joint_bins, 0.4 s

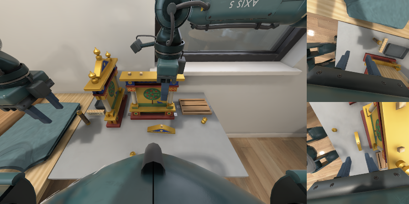R joints 121 22 -98 105 -61 86 -5, 374 -37 271, 0 0 -100, 100 -10 0, 42. L joints 116 81 -95 128 -74 103 -41, 317 328 231, 0 0 -100, 100 1 0, 48. Torso joints 303. Base. Head 0 46. Camera 110 0 492, 70 0 -72, 0 -100 0

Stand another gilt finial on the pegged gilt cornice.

113 95 113 152 105 90 168 97 128 128 128 128 128 128 128 112 128 128 128 128 128 128
